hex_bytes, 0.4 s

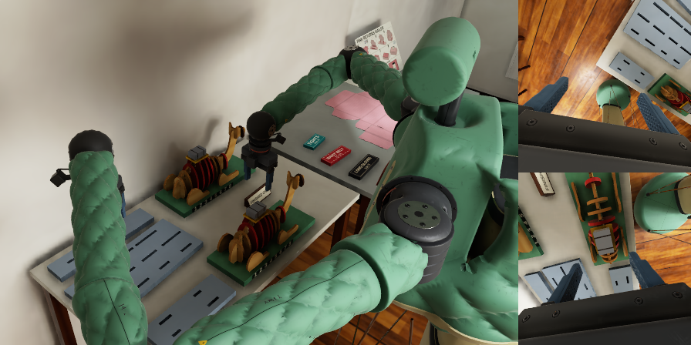R 37 986 1287, -1 100 -1, 78 0 -63, 75. L -310 783 829, 0 100 0, 33 0 95, 110. Base. Camera 1296, 2 59 80, 100 -4 0

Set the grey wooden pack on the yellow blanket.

7F97FF7787FB7FC8020008037FE802800800800000800800800
